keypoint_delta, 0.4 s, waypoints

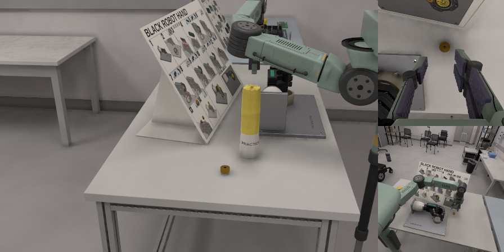R 249 509 1619, 1 100 -1, 13 1 99, 44. Base. Camera 609, -1 43 90, 100 2 0

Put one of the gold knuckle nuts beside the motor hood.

R496512507497500503500499502 B500500500
